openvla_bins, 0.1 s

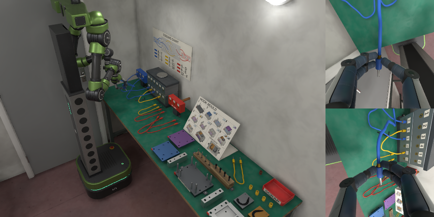R -327 -181 2131, 42 52 74, 74 -67 5, 8, tips 0 -14 144, 12 10 146, -12 12 146. L -481 -271 2260, -13 65 75, 7 76 -64, 7, tips 0 11 142, 12 -13 145, -12 -14 146. Base. Camera 2150, -1 -82 -57

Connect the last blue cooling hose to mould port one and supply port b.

132 128 129 125 122 117 0 128 128 128 128 128 128 128 128 128 132 127 130 133 141 131 0 128 128 128 128 128 128 128 128 128 128 128 128
